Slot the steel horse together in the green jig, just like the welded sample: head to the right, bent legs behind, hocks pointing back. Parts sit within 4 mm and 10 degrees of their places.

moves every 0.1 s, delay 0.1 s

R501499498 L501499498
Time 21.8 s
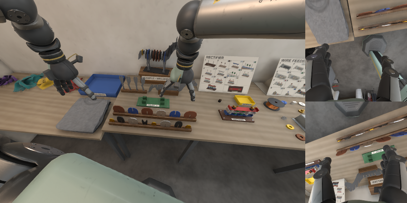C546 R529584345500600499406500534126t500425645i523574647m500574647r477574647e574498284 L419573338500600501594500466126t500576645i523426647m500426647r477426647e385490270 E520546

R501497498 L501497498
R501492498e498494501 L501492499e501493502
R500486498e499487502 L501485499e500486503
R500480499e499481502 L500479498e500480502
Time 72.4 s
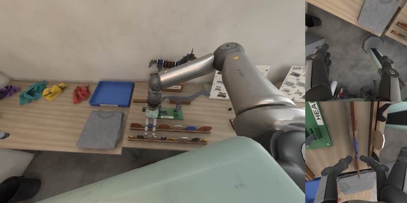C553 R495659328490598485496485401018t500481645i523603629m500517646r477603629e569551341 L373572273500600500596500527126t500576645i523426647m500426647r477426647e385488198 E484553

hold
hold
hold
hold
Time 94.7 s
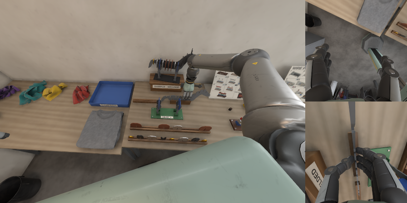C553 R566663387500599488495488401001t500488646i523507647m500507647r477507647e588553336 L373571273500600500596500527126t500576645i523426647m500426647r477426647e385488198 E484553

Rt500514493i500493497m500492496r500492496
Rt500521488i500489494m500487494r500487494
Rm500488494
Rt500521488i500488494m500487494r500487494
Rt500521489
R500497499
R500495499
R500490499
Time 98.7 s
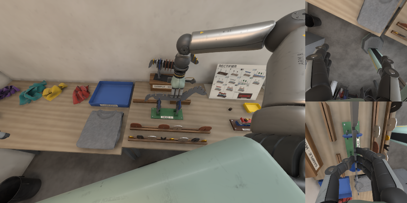C553 R535626359500599489496489401000t500490644i523506646m500505646r477505646e593527330 L373572273500600500596500527126t500576645i523426647m500426647r477426647e384488198 E484553

R500503499
R500503499
R500503499
R501502499
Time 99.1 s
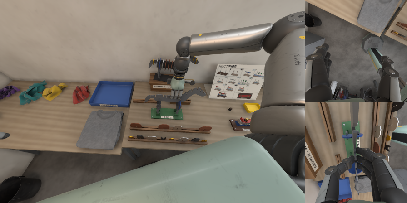C553 R535629359500599489496489401000t500490644i523506646m500505646r477505646e593528331 L373572273500600500596500527126t500576645i523426647m500426647r477426647e384488198 E484553

R501502499
R501503499
R500503499
R500503499r500489495
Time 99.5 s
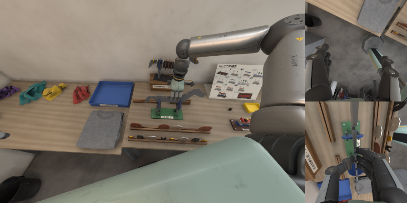C553 R535631359500599489496489401000t500490644i523506646m500505646r477505646e592530331 L373572273500600500596500527126t500576645i523426647m500426647r477426647e384488198 E484553

R500503499
R500503499
R500502499
R501502498
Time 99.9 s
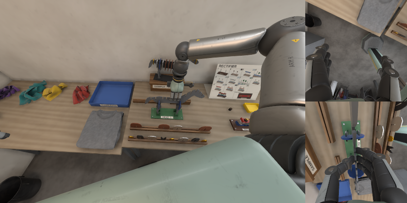C553 R535634360500599489496489401000t500490644i523506646m500505647r477505646e592531332 L373572273500600500596500527126t500576645i523426647m500426647r477426647e384488198 E484553

R501503498
R501503499
R501503499
R500503499
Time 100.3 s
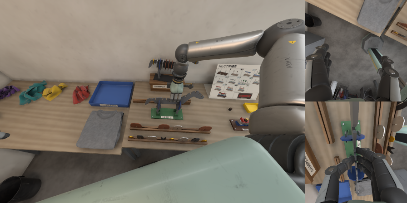C553 R535636359500599489496489401000t500490644i523506646m500505647r477505646e592533332 L373572273500600500596500527126t500576645i523426647m500426647r477426647e384488198 E484553

R500503499
R500503499
R500503499
R500502499
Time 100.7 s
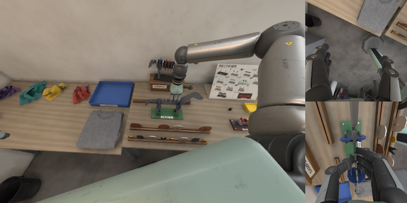C553 R535639359500599489496489401000t500490644i523506646m500506647r477506646e591534333 L373572273500600500596500527126t500576645i523426647m500426647r477426647e384488198 E484553

R501502499
R501503498
R501503498
R500503499
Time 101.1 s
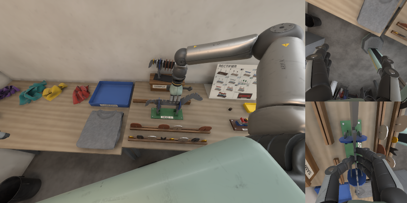C553 R535641359500599489496489401000t500490644i523506646m500506647r477506646e591535333 L373572273500600500596500527126t500576645i523426647m500426647r477426647e384488198 E484553

R500503499
hold
hold
R501498499
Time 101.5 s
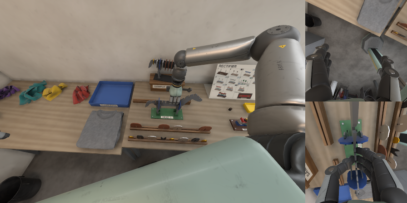C553 R535643359500599489496489401000t500490644i523506646m500506647r477506646e591536333 L373572273500600500596500527126t500576645i523426647m500426647r477426647e384488198 E484553

hold
R501500499t500517491i500493496r500493497
Rt500513494i500499500m500495498r500499500
Rt500490505i500529507m500518505r500529507
Rt500459507i500564502m500544506r500564502
Rt500442503i500581488m500552502r500586485
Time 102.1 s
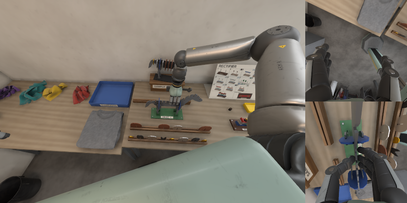C553 R535643360500599489496489401025t500480649i523533653m500523652r477533654e591536334 L373572273500600500596500527126t500576645i523426647m500426647r477426647e384488198 E484553

Rt500449498i500566479m500550495r500564480
Rt500467494i500537481m500532493r500534482
Rt500482495i500516489r500513491
Rt500489497r500509492
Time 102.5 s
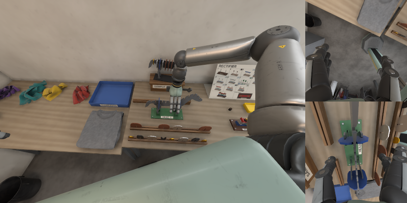C553 R535643360500599489496489401123t500431647i523597634m500572647r477596634e591536334 L373572273500600500596500527126t500576645i523426647m500426647r477426647e384488198 E484553

Rt500493497i500504497
Rt500495498i500504496m500501500
R500498499t500499499m500499500
R500486499t500504499m500495500e498490499
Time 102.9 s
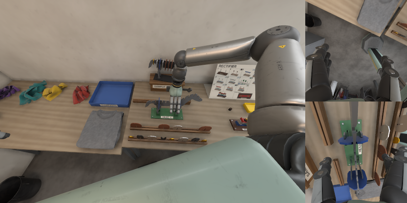C553 R535643360500599489496489401126t500425645i523599632m500574647r477598633e591536334 L373572273500600500596500527126t500576645i523426647m500426647r477426647e384488198 E484553

R498470497t500508500m500491500
R485464487500498502500t500510500m500490500
R468467475500496504500t500510500m500490500
R455480467500495505500t500509500m500490500
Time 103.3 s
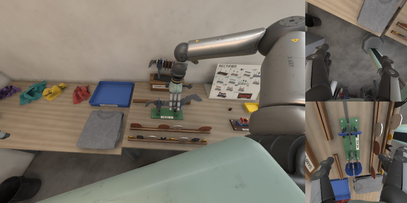C553 R528630355497599490499490401109t500435645i523599633m500562647r477598633e591529332 L373572273500600500596500527126t500576645i523426647m500426647r477426647e384488198 E484553

R448494463499495505500t500507500m500489500e474498510
R447504462499495505500t500506500m500489500e469502512
R447509462499495505500t500506499m500489500e466507513
R448511461499495505500t500507499m500489500e463511513
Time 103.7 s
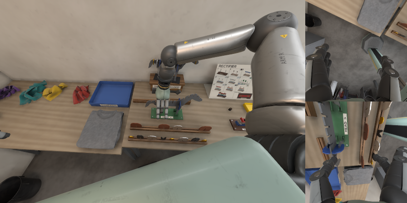C553 R505631339492599489507489401088t500443646i523599633m500549647r477598633e579530337 L373572274500600500596500527126t500576645i523426647m500426647r477426647e385488198 E484553

R448513460499495506500t500508499m500489500e461514512
R450514462499495506500t500508500m500488500e460515510
R449514462499495506500t500509500m500488500e454515507
R449514463499495506500t500509500m500488500
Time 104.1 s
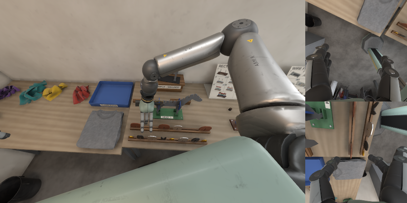C553 R485636324486598486515488402069t500450645i523599633m500537647r477598633e565534340 L373572273500600500596500527126t500576645i523426647m500426647r477426647e385488198 E484553

R448514462499495506500t500509500m500488500
R450514463499496505500t500509500m500488500
R449515462499495505500t500510500m500489500
R451514463499495505500t500511500m500494500e452518492
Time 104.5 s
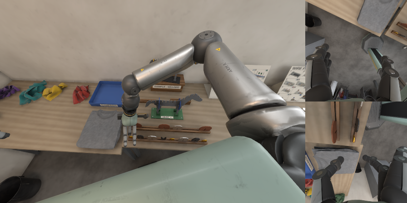C553 R463642308480597483522488403045t500460645i523599633m500522647r477598633e545542341 L373572273500600500596500527126t500576645i523426647m500426647r477426647e385488198 E484553

R452513464499495506500t500512500m500496500e454517488
R461511471499496505500t500512500e463514490
R472508478t500512500
R485504488500499502500t500502499m500496498r500504496
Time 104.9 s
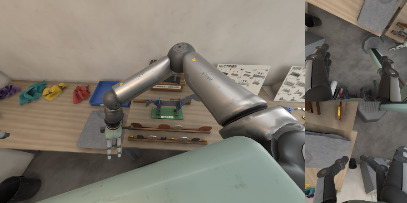C553 R442648293476595480529488405025t500475645i523599633m500517647r477598633e523550336 L373572274500600500596500527126t500576645i523426647m500426647r477426647e385488198 E484553

Rt500507497i500502498m500487495r500502498
R501499499t500503500i500504496m500501500r500505496
R502499499t500503501
Rt500502501
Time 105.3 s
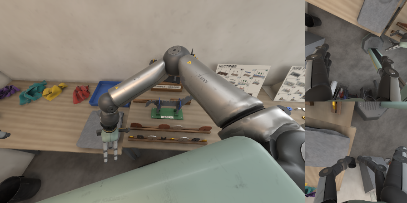C553 R440649292475595480530488405016t500479644i523598633m500512645r477599633e521551335 L373572274500600500596500527126t500576645i523426647m500426647r477426647e385488198 E484553

Rt500502499i500504496m500497499r500502498
Rt500502500i500505496m500501500r500502498 B500500497
Rt500503499i500504496m500496499r500501499 B500500486
Rt500500501i500503498m500503501r500503497 B500500469
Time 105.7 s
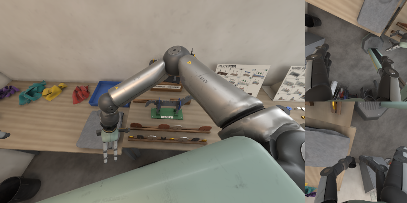C553 R441649292475595480530488405016t500481644i523599632m500515646r477600631e522551336 L373572274500600501596500527126t500576645i523426647m500426647r477426647e386488199 E484553

Rt500500501i500504496 B500500453
B500500442
Ri500502498 B500500437
B500500436
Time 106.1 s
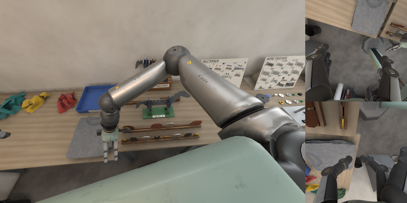C553 R441649292474595480530488405018t500481645i523603629m500517646r477600631e522551335 L373572274500600500596500527126t500576645i523426647m500426647r477426647e385488198 E484553

B500500442
B500500455
B500500471
B500500488
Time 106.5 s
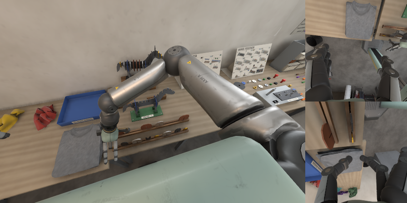C553 R440649292474595480530488405018t500481645i523602629m500517647r477600631e521551335 L373572273500600500596500527126t500576645i523426647m500426647r477426647e385488198 E484553

hold
hold
hold
hold
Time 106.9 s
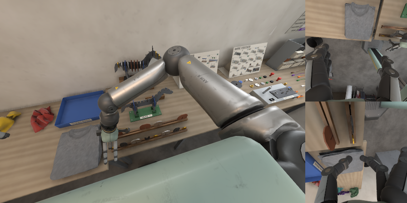C553 R440649292475595480530488405018t500481645i523602629m500517647r477600631e521551336 L373572273500600501596500527126t500576645i523426647m500426647r477426647e385488198 E484553

R502500500
R502506499
R502515499
R502529500
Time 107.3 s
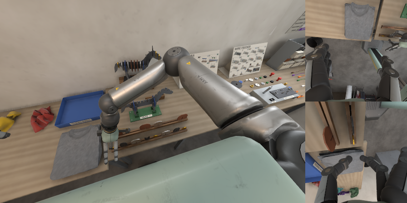C553 R440651292474595480530488405018t500481645i523602629m500517647r477600631e521551335 L373572274500600500596500527126t500576645i523426647m500426647r477426647e385488198 E484553

R502539501
R503535500
R503525500r500504497
R502512500
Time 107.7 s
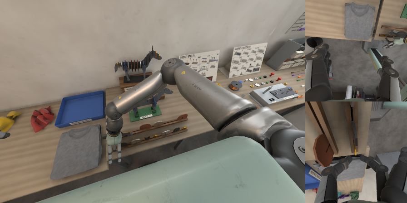C553 R441665292475595480530488405018t500481645i523602629m500517647r477600631e520561334 L373572274500600500596500527126t500576645i523426647m500426647r477426647e385488198 E484553

R502503499500500500500r500502498
hold
R501499499
R501501499t500502500m500498500
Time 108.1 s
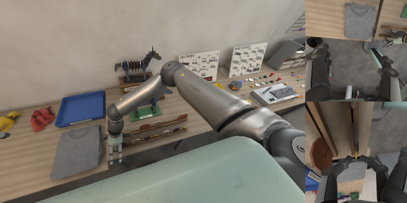C553 R441667293475595480530488405018t500481645i523602629m500517647r477603629e520563334 L373572274500600500596500527126t500576645i523426647m500426647r477426647e385488198 E484553

R502509499t500506500m500495500
R503517499
R503517498t500506500m500495500
R503515498499499501500t500506500m500495500
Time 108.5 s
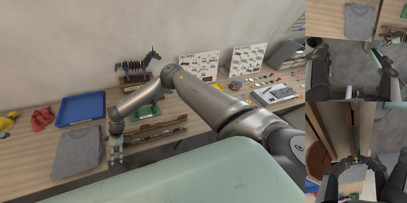C553 R442673292475595480530488405008t500486645i523602629m500512647r477603629e520567333 L373572274500600500596500527126t500576645i523426647m500426647r477426647e385488198 E484553

R502508499t500506500m500495500e499503499
R502502500500500500500t500506500m500495500
Rt500501500m500499500
Rt500506497i500498502m500491496r500498502
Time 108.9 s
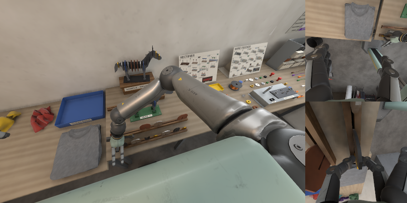C553 R442675292475594479531487406001t500490646i523602629m500509647r477603629e520568333 L373571274500600500596500527126t500576645i523426647m500426647r477426647e385488198 E484553

Rt500511494i500494505m500483491r500494505
Rt500515492i500494505m500478488
Ri500494505r500494505
Rt500514493i500494505m500478489r500494505
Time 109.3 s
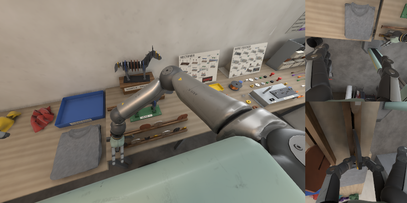C553 R442675292475594479531487406000t500492645i523597634m500508646r477598633e520568333 L373571274500600500596500527126t500576645i523426647m500426647r477426647e385488198 E484553

Ri500493505r500494505
Ri500493505r500493505
hold
Ri500495503
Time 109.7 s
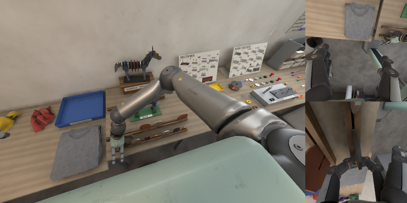C553 R442675292475594479531487406000t500492645i523589640m500508646r477590640e520568333 L373571274500600500596500527126t500576645i523426647m500426647r477426647e385488198 E484553

Rr500497502
hold
Ri500497502
hold
R502498499
R502495500
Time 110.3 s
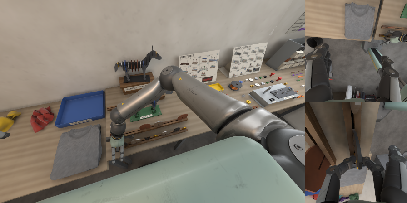C553 R442675292475594479531487406000t500492645i523584643m500508646r477587641e520568333 L373571274500600500596500527126t500576645i523426647m500426647r477426647e385488198 E484553

R502491500i500501499m500478488r500501499
R502488499
R502480501500505500500i500500499r500499500
R502469505500513501500i500498501r500497501
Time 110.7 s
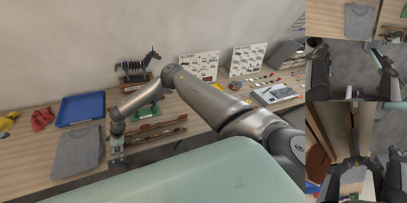C553 R443670292474594480528487405000t500492645i523584642m500508646r477587641e521565334 L373571274500600500596500527126t500576645i523426647m500426647r477426647e385488198 E484553

R504461512500521501500i500496502r500496502
R507461520500527500500i500496502r500495502
R509463528500530500500r500495502
R509467533500530501500e520481508
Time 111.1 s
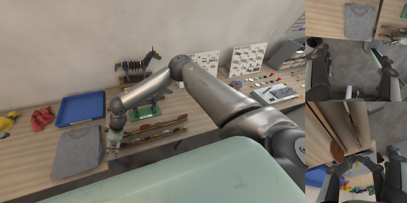C553 R444654301468594491491487401000t500492645i523580644m500508646r477581644e530558338 L373571274500600500596500527126t500576645i523426647m500426647r477426647e385488198 E484553

R510471537500530501500i500498501r500497501
R510474539500531501500
R511476540500531500500
R511477540500530500500
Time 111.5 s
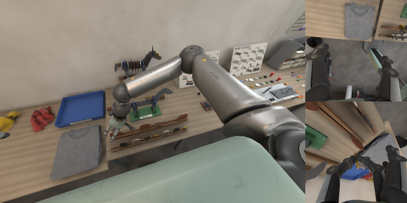C553 R448644316466594504453487413000t500492645i523579645m500508646r477578645e536552340 L373571274500600500596500527126t500576645i523426647m500426647r477426647e385488198 E484553

R510478540500530501500
R510478542501531501500e504487501
R511480542501530500500e499487500
R511483541500529500500e497487499
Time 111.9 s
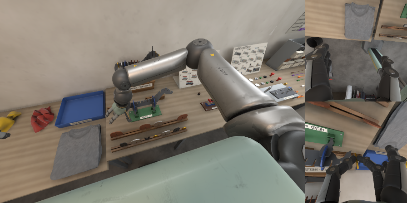C553 R452635335471594519420487442000t500492645i523578645m500508646r477578645e540548341 L373572273500600500596500527126t500576645i523426647m500426647r477426647e385489198 E484553

R509489536500525500500e497493499
R507498524501515500500
R505503513501507500500
R503503504
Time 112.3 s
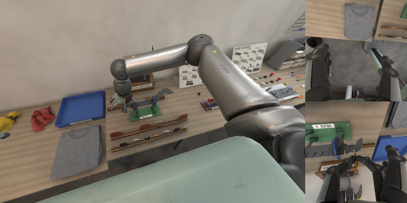C553 R455632349479594527406487469000t500492645i523578645m500508646r477578645e540545341 L373572273500600500596500527126t500576645i523426647m500426647r477426647e385488198 E484553

hold
hold
hold
R501500499
R501502499499499501500
